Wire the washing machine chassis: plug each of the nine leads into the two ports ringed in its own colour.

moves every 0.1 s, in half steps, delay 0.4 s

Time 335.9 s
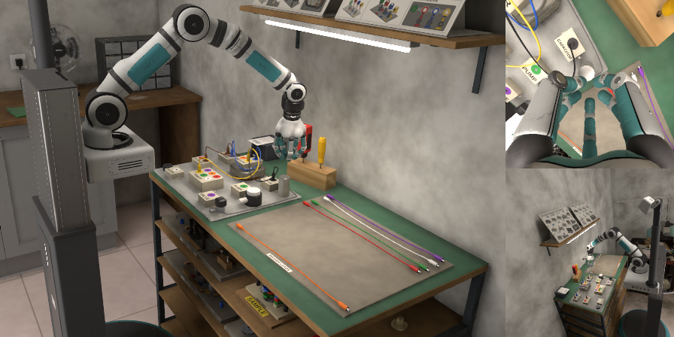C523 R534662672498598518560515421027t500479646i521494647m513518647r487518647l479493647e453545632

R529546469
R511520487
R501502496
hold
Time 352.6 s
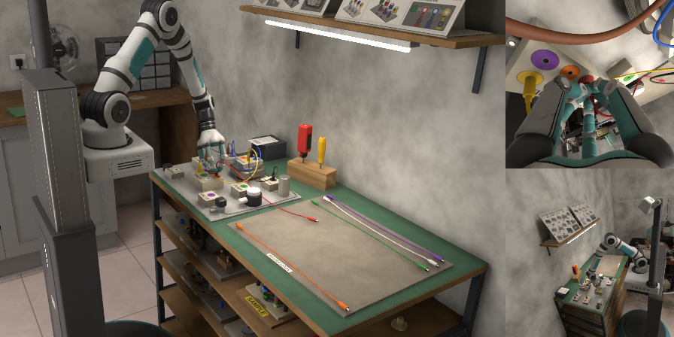C523 R468685688522588458537453420005t500492640i510496646m509508644r492508644l490497645e425544666

R502528492
R502524492t500518486i458513456l540511458
R502512494
R499500496
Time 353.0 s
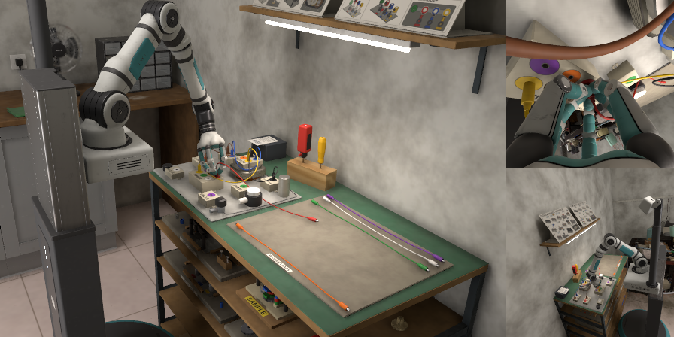C523 R468687688523588458537453420005t500493639i509498645m509509644r492509645l490498645e426546667

R499500497
R499500497
hold
hold
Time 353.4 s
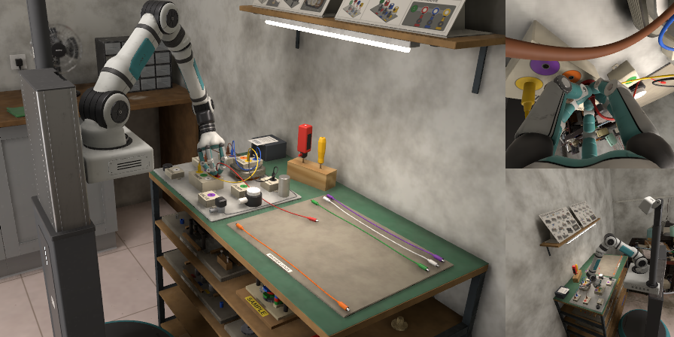C523 R468687688522588458537453420005t500493639i509498645m509509644r492509645l490498644e426546667

R501498498
R501494498
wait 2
Rl539513459
Rt500513491i467511470m479475473r521475473l531510472
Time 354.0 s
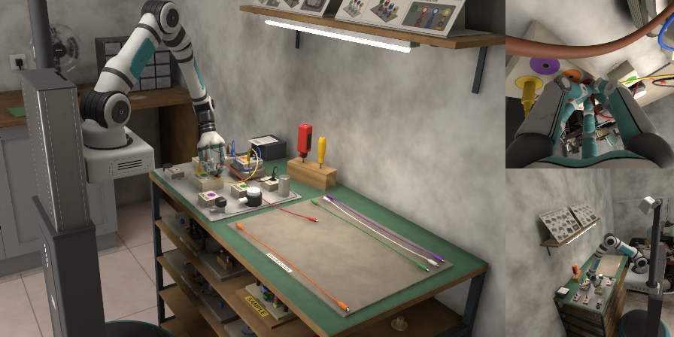C523 R468686688522588458538453420005t500492639i510497645m509508644r492508645l491497645e426545667

Rt500498501i490503491m492493492r508492492l509503492
Rt500488506i508497500m502507501r497507501l491497501
R499496497t500486507i511497501m504510502r496510502l489496502
Rt500486506i512497501m504511502r496511502l488497502
Rt500494503i508498502m503507502r497507502l492498502
Rt500499501i503499501m501502501r499502501
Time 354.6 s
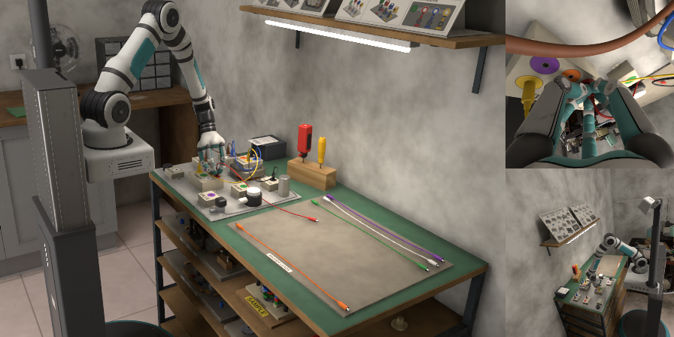C523 R469686688522588458538453420006t500491640i510496646m509508645r491508645l490497645e426545667

Rm500499500r500499500
R499496497t500499500i499500500
R501486498t500499500
R504466495
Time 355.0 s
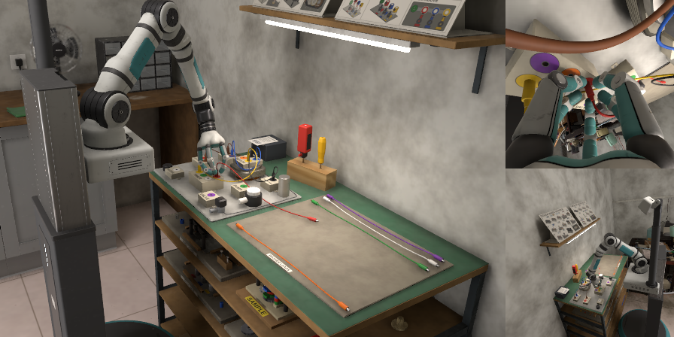C523 R469686688522588458538453420028t500478647i521493646m513518646r487519647l479494646e426545666

R512446489500498500500l500499500
R537440470499488504500l501500500
R564446449496476511500l502500500
R578462439493458521500
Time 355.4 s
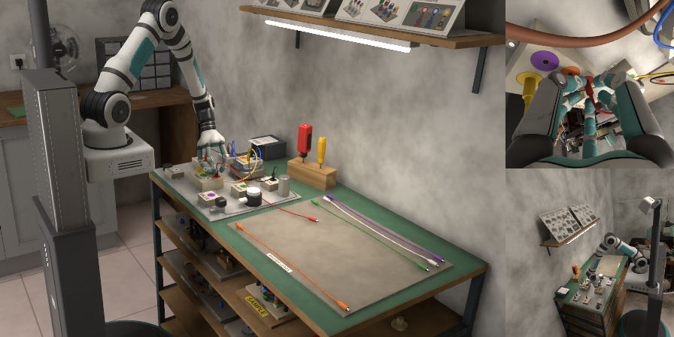C523 R469684688522588458538453420028t500478647i521493647m513518646r487518647l478493647e425544666

R578478439491440529500
R572490445490430530500
R564496449488428530500
R559498452489428528500
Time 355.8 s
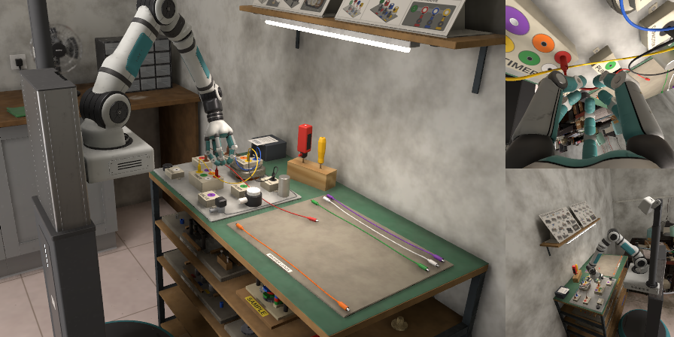C523 R478673681522589460550454427028t500478647i521493647m513518646r487518647l479493647e425538657

R556498455491428529500
R556498457491426529500
R553498458492426527500
R551498459490426526500
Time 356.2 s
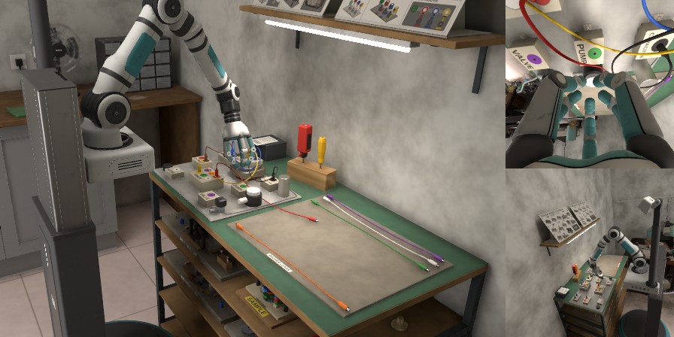C523 R493671670521591464587466465028t500478647i521493647m513518646r487518647l479493647e431536649

R549498459490426524500
R549498459490426524500
R548498461493426523500
R549498463493424521500
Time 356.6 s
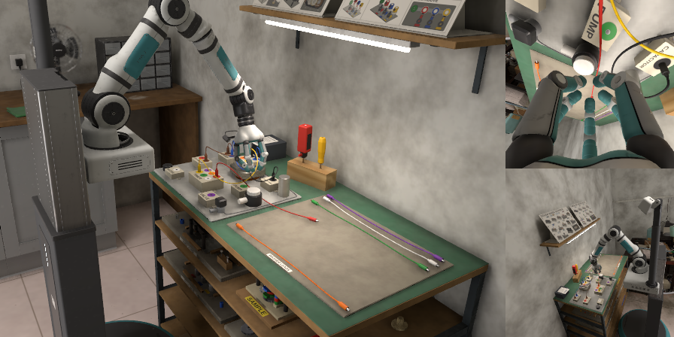C523 R505671661520593469597485517028t500478647i521493647m513518646r487518647l480493647e436536643

R548498461491424520500
R548498461491424520500
R548498461492424518500
R551498459493424517500
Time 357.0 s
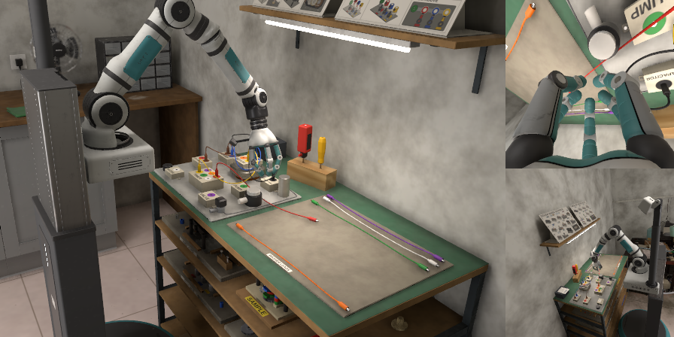C523 R516671654519595474575503566028t500478647i521493647m513518646r487518647l480493647e441537638

R551498458493424517500
R551502458493422517500
R554504456493422515500
R556510455493422515500
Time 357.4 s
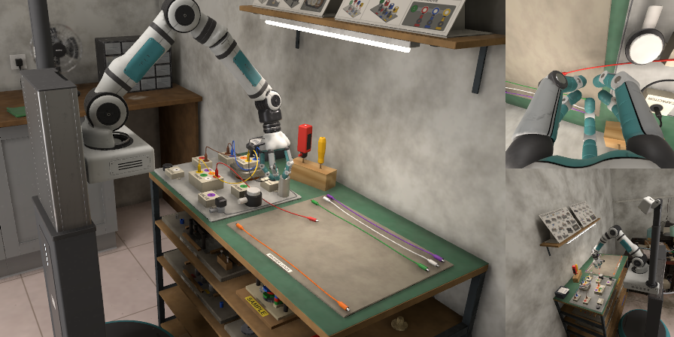C523 R527671646518596479528515595028t500478647i521493647m513518646r487518647l480493647e446539633

R559516454494422513500
R559532454494422511500
R556548457494426511500
R536562472496440507500
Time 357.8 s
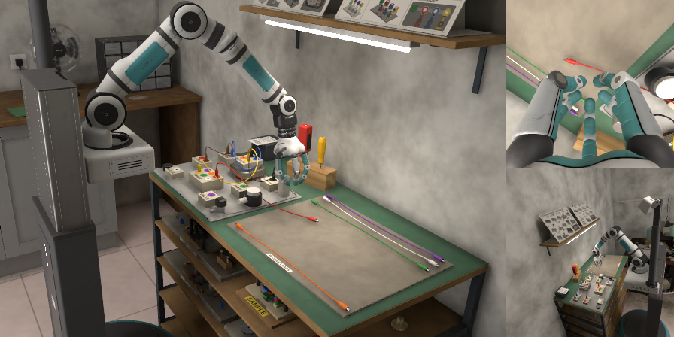C523 R538672637517597484471520594028t500478647i521493647m513518646r487518647l480493647e452543628

R517566486497458503500
R501542496497478501500
R498514499500492500500
hold
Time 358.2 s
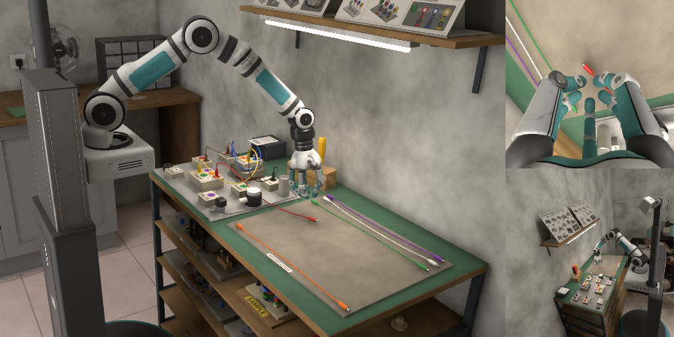C523 R550680628515598489425518564028t500478647i521493647m513518646r487518647l480493647e462552623

hold
R497518501498506499500
R497538503498510499500
R499542504
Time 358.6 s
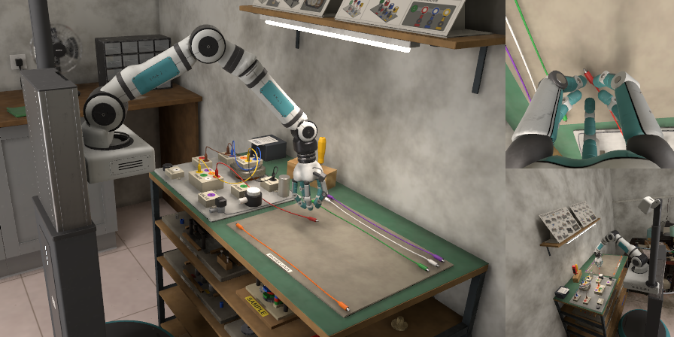C523 R552688627515598491417518552028t500478647i521493647m513518646r487518647l480493647e466559622

R499532502501502498500
R498524499
R496518499
R498510499
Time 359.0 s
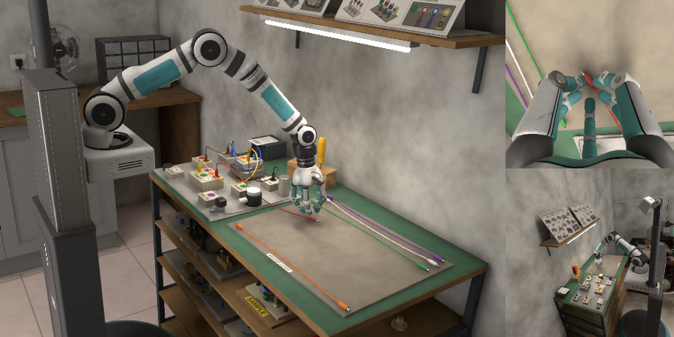C523 R551693628515598489419518556028t500478647i521493647m513518646r487518647l480493647e468561623

R500504500
R501502498
R501502496
R504502495
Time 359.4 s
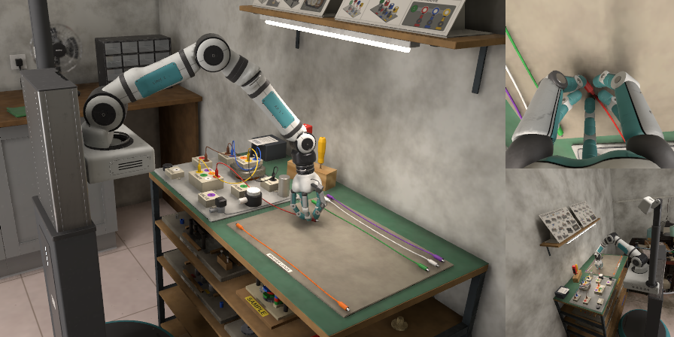C523 R551698628515598489419519556028t500478647i521493647m513518646r487518647l480493647e470565623

R504502495
R501500496
hold
R499500497
